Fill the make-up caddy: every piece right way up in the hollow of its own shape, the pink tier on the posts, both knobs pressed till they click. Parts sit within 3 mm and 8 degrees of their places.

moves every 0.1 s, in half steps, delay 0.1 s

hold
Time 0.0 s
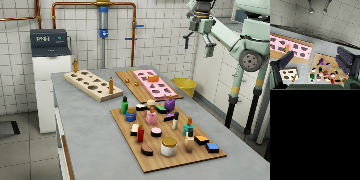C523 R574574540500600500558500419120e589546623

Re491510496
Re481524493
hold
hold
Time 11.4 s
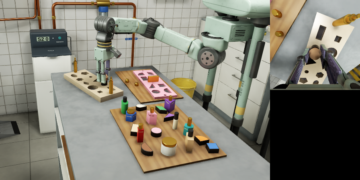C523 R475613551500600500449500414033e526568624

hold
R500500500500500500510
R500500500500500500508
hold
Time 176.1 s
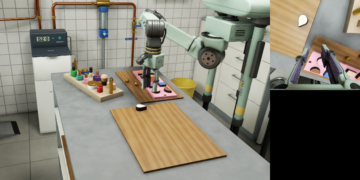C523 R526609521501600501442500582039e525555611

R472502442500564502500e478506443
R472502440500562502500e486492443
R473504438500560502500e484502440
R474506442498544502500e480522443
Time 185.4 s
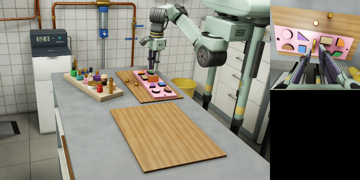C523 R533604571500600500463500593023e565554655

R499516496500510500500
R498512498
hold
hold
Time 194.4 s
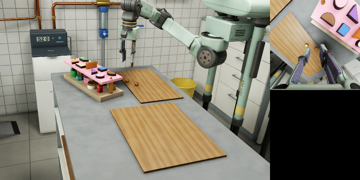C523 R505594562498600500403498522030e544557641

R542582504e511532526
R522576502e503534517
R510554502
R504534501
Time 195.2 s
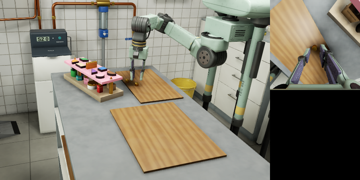C523 R513613562499600500402499518030e545564646

R500518500
R502536498
R502538500
R500528500
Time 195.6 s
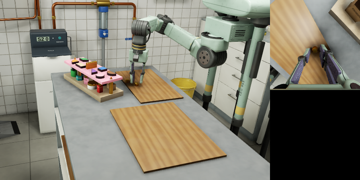C523 R513618562499600500402499518030e545567646

R500516500
hold
hold
R500498500500498500470
hold
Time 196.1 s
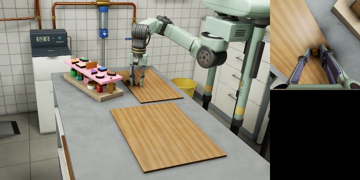C523 R513620562499600500402499518030e545568647

R500500500
hold
hold
hold
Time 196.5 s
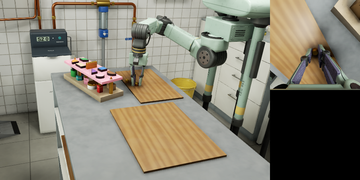C523 R513620562499600500401499517018e545568647

hold
hold
hold
hold
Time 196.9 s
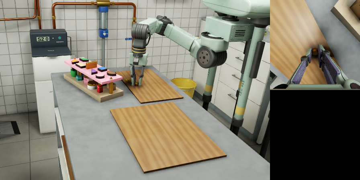C523 R513620562499600500401499517018e545568647

R500480500
R498456500
R495430495
R492416490
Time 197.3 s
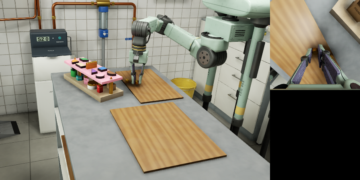C523 R513614562499600500401499517018e545564645

R482406476
R470412462
R453428445500500498500
R442448430
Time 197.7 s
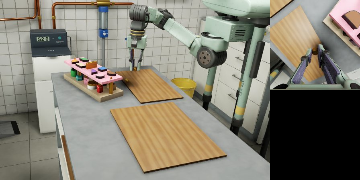C523 R508596556499600500401499517018e540554636

R434472419500498500500
R430488416
R433502421500498502500
R440506428
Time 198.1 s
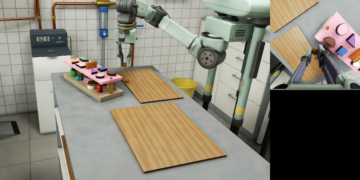C523 R494590540501600500401501516018e529552617

R451510444
R463512457
R480516476
R490516488
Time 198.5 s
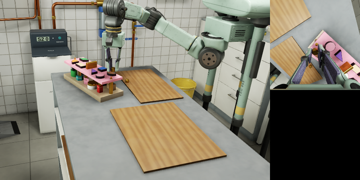C523 R485592529501600500401501516018e525553606

R494512497
R498506500
hold
hold
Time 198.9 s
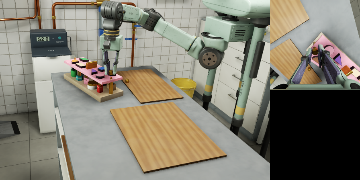C523 R484594528500600500401500516018e524553606

R500502500
R502504500
R502506500
R500508500
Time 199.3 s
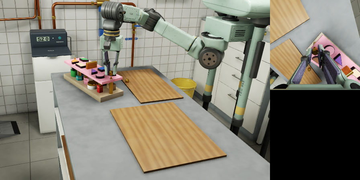C523 R485595528500600500401500516018e524554607

R500510500
R500510500
R500508500
R500508500
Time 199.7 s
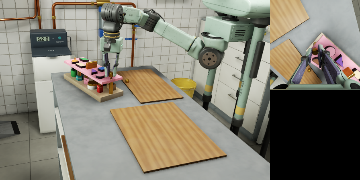C523 R485596528500600500401500516018e524555607

R500510500
R500510500
R500508500
hold
